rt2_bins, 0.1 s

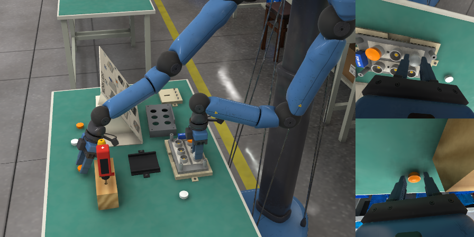R 728 -346 21, 41 -11 -91, 27 96 0, 46. L 379 -75 63, 0 0 -100, 51 86 0, 31. Base. Camera 1314 828 1089, -56 -61 -56, -74 67 1

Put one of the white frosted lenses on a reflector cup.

0 127 128 128 128 128 128 177 128 128 128 128 128 128 131 128 128 128
